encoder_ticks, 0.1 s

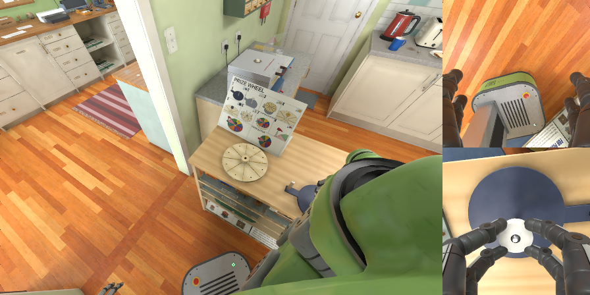R joints 68 -32 74 67 125 140 21, 205 -525 930, -2 -1 -100, 81 58 -2, 19, tips 19 -18 145, 18 18 145, -18 17 145, -18 -19 145. L joints 70 -26 23 80 153 91 -115, 165 424 681, 0 0 -100, 95 -30 0, 126, tips 18 74 147, 18 -74 147, -18 -74 147, -18 74 147. Torso joints 772. Base. Head -20 52. Camera 101 -26 1612, 58 -21 -79, -34 -94 0
2826,1684,2893,2808,3465,3645,2291,19,19,-18,145,18,18,145,-18,17,145,-18,-19,145,2842,1751,2309,2956,3791,3086,744,126,18,74,147,18,-74,147,-18,-74,147,-18,74,147,772,0,0,2048,1821,2641

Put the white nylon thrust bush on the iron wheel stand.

2828,1687,2889,2807,3468,3641,2292,5,19,-6,140,19,-1,137,-17,-1,138,-17,2,137,2842,1751,2309,2956,3791,3085,744,126,18,74,147,18,-74,147,-18,-74,147,-18,74,147,773,0,0,2048,1821,2641
